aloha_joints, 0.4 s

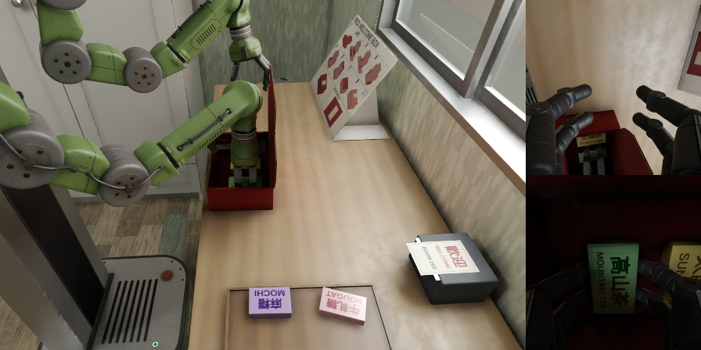R joints -34 10 23 76 126 140 72, 454 57 18, 0 0 -100, 3 100 0, 47, tips 18 -31 147, 18 32 146, -18 31 146, -18 -31 146. L joints 25 -14 69 69 73 -151 -139, 492 344 159, 22 -8 -97, 97 -3 22, 50, tips 19 33 147, 18 -33 147, -18 -33 147, -18 33 147. Torso joints 646. Base. Camera 454 -647 646, 5 76 -65, 100 -6 0
[0.435, -0.244, 1.211, 1.199, 1.273, -2.638, -2.434, 0.40, 0.019, 0.033, 0.147, 0.018, -0.033, 0.147, -0.018, -0.033, 0.147, -0.018, 0.033, 0.147, -0.600, 0.178, 0.393, 1.331, 2.195, 2.447, 1.252, 0.37, 0.018, -0.031, 0.147, 0.018, 0.032, 0.146, -0.018, 0.031, 0.146, -0.018, -0.031, 0.146, 0.646, 0.000, 0.000, 0.000]

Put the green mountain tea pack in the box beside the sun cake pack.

[0.434, -0.243, 1.211, 1.198, 1.273, -2.638, -2.434, 0.40, 0.019, 0.033, 0.147, 0.018, -0.033, 0.147, -0.018, -0.033, 0.147, -0.018, 0.033, 0.147, -0.600, 0.178, 0.391, 1.331, 2.196, 2.446, 1.253, 0.43, 0.018, -0.035, 0.147, 0.018, 0.036, 0.146, -0.018, 0.036, 0.146, -0.018, -0.035, 0.146, 0.646, 0.000, 0.000, 0.000]
